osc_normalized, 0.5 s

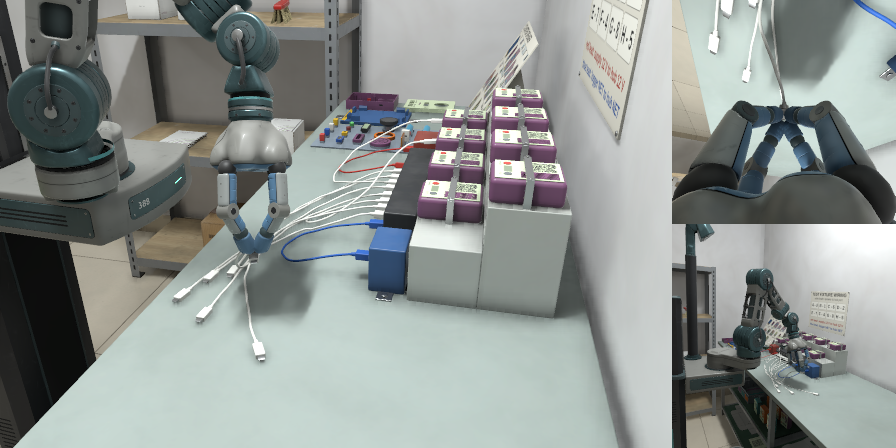R 437 -153 913, 12 -38 -92, 92 -29 24, 5, tips 0 -15 158, 14 0 158, 0 10 157, -9 0 157. Base. Camera 743 -795 1276, -26 86 -44, 96 28 -1

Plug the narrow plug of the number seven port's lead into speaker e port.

[0.054, 0.557, 0.189, 0.086, -0.030, 0.485, 1.00, 0.000, 0.000, 0.000, 0.000, 0.000, 0.000, 0.000, 0.000, 0.000, 0.000, 0.000, 0.000, 0.000, 0.000, 0.000]
